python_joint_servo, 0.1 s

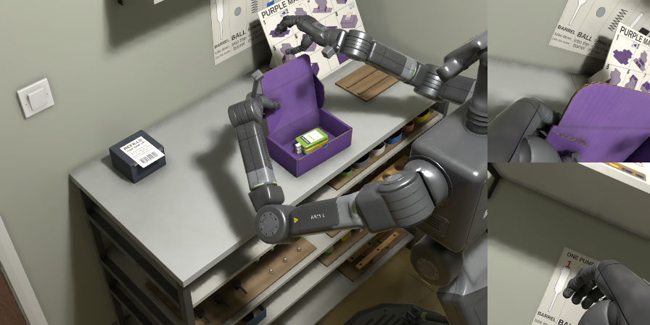R joints 64 21 -46 102 6 -62 60, 636 -45 1198, 70 30 -65, 69 -5 72, 46, tips 15 16 124, 21 77 125, 4 77 125, -12 77 122, -27 80 109. L joints 51 24 -29 85 72 -68 54, 575 49 1056, -18 -86 -48, -97 8 23, 3, tips 16 -40 122, 21 -58 124, 5 -59 124, -12 -59 122, -27 -59 109. Torso joints 327. Base. Camera -442 1069 2177, 55 -48 -68, -68 -74 -3
right.servo_j([1.118, 0.370, -0.802, 1.772, 0.105, -1.088, 1.046])
right.gripper.move(0.046)
right.move_thumb(0.015, 0.016, 0.124)
right.move_index(0.021, 0.077, 0.125)
right.move_middle(0.004, 0.077, 0.125)
right.move_ring(-0.012, 0.077, 0.122)
right.move_little(-0.027, 0.080, 0.109)
left.servo_j([0.895, 0.417, -0.512, 1.486, 1.252, -1.178, 0.942])
left.gripper.move(0.003)
left.move_thumb(0.016, -0.040, 0.122)
left.move_index(0.021, -0.058, 0.124)
left.move_middle(0.005, -0.059, 0.124)
left.move_ring(-0.012, -0.059, 0.122)
left.move_little(-0.027, -0.059, 0.109)
torso.move(0.327)
base.move(0.000, 0.000, 0.000)

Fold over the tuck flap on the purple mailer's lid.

right.servo_j([1.118, 0.308, -0.824, 1.738, 0.038, -1.099, 1.062])
right.move_middle(0.004, 0.078, 0.125)
right.move_ring(-0.012, 0.078, 0.122)
right.move_little(-0.027, 0.081, 0.109)
left.servo_j([0.886, 0.414, -0.521, 1.484, 1.245, -1.180, 0.943])
left.gripper.move(0.000)
left.move_thumb(0.013, -0.063, 0.111)
left.move_index(0.020, -0.042, 0.118)
left.move_middle(0.005, -0.053, 0.122)
left.move_ring(-0.012, -0.057, 0.121)
left.move_little(-0.026, -0.059, 0.109)
